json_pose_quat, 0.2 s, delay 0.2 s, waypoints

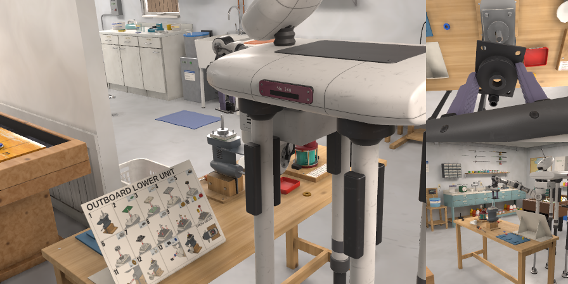R 710 -284 382, -1 0 -100, 25 -97 0, 53. Base. Camera -610 892 858, 73 -60 -33, -65 -75 -7
{"arm": {"position": [0.710, -0.284, 0.382], "rotation": [0.001, -0.992, -0.124, 0.003], "gripper": 0.053}, "base": [0.000, 0.000, 0.000]}

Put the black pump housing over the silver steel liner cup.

{"arm": {"position": [0.751, -0.286, 0.366], "rotation": [-0.003, -0.977, -0.215, -0.001], "gripper": 0.048}}
